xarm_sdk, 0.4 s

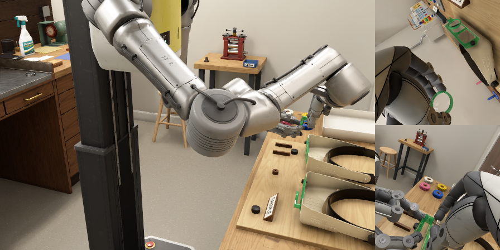R 547 14 1053, -28 25 -93, -3 96 27, 2, tips 18 39 122, 19 65 124, 7 48 70, -11 45 62. L 518 14 1028, 98 9 -15, -8 100 5, 29, tips 14 -25 134, 26 -71 135, 6 -70 135, -11 -47 60. Base. Camera 571 -1009 1466, -33 85 -40, 93 36 0
right.set_servo_cartesian([546.9, 14.2, 1053.3, 164.0, -15.3, -173.9])
right.set_gripper_position(14)
right.move_thumb(17.7, 38.5, 121.8)
right.move_index(18.7, 64.6, 124.0)
right.move_middle(6.8, 48.3, 69.9)
right.move_ring(-10.7, 44.7, 62.0)
left.set_servo_cartesian([517.7, 14.0, 1028.3, 161.4, 81.0, 166.5])
left.set_gripper_position(240)
left.move_thumb(14.4, -25.1, 133.7)
left.move_index(25.6, -70.8, 135.3)
left.move_middle(6.4, -70.4, 134.9)
left.move_ring(-10.7, -46.6, 60.3)
base.move(0.0, 0.0, 0.0)

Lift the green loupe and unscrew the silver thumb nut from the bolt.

right.set_servo_cartesian([548.5, 14.3, 1051.2, 177.7, -15.7, -176.1])
right.set_gripper_position(49)
right.move_thumb(17.7, 35.3, 121.8)
right.move_index(18.7, 67.0, 123.1)
right.move_ring(-10.7, 44.2, 61.9)
left.set_servo_cartesian([518.8, 31.5, 1033.5, 101.1, 52.9, 105.0])
left.set_gripper_position(119)
left.move_thumb(13.4, -54.1, 124.8)
left.move_index(22.7, -51.8, 128.3)
left.move_middle(6.4, -59.4, 131.0)
left.move_ring(-10.7, -46.7, 60.3)
